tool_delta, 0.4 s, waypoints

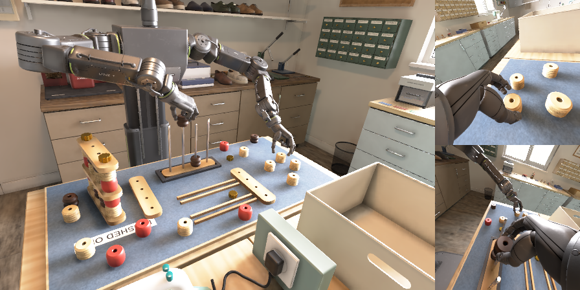R -100 300 793, -12 91 39, 96 1 27, 31, tips 12 17 104, 20 59 105, 5 60 105, -9 36 47, -18 35 43. L 285 472 906, -14 87 -48, -96 0 28, 47, tips 13 -9 105, 20 -69 106, 5 -68 106, -9 -33 56, -18 -33 50. Base. Camera 526, 2 45 89, 100 -5 0

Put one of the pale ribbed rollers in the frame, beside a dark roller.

R497500509501500500485t503530490i497485496m500485494r500499501l500499501 L496500513500500500485t500494500i500509500m500510500r500500500l500500500 B500500500
